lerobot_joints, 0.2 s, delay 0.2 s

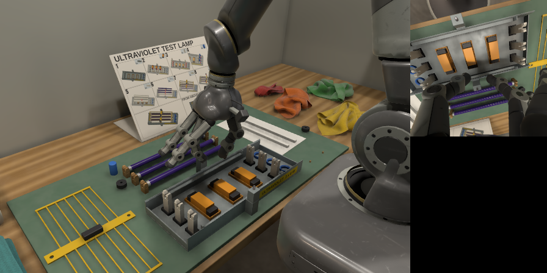R joints 3 12 -2 133 0 40 -94, 440 -6 130, 2 9 -100, 32 94 9, 34, tips 0 -29 176, 30 125 157, 0 28 178, -30 119 162. Torso joints 800. Base. Camera -7 495 565, 59 -63 -50, -72 -69 1
{"j1.pos": 3.0, "j2.pos": 11.8, "j3.pos": -1.8, "j4.pos": 133.4, "j5.pos": -0.2, "j6.pos": 39.8, "j7.pos": -94.4, "grip.pos": 22, "thumb_x.pos": 0.0, "thumb_y.pos": -29.3, "thumb_z.pos": 175.8, "index_x.pos": 30.3, "index_y.pos": 124.8, "index_z.pos": 156.6, "middle_x.pos": 0.0, "middle_y.pos": 27.5, "middle_z.pos": 178.2, "ring_x.pos": -30.3, "ring_y.pos": 118.9, "ring_z.pos": 162.1, "t1.pos": 800.0, "forward.pos": 0.0, "left.pos": 0.0, "turn_left.pos": 0.0}

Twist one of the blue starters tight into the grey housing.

{"j1.pos": 10.6, "j2.pos": 19.5, "j3.pos": -7.0, "j4.pos": 121.9, "j5.pos": -1.1, "j6.pos": 44.1, "j7.pos": -96.1, "grip.pos": 22, "thumb_x.pos": 0.0, "thumb_y.pos": -29.5, "thumb_z.pos": 175.8, "index_x.pos": 30.3, "index_y.pos": 124.9, "index_z.pos": 156.5, "middle_x.pos": 0.0, "middle_y.pos": 27.6, "middle_z.pos": 178.1, "ring_x.pos": -30.3, "ring_y.pos": 124.5, "ring_z.pos": 156.4, "t1.pos": 800.0, "forward.pos": 0.2, "left.pos": 0.0, "turn_left.pos": 0.0}
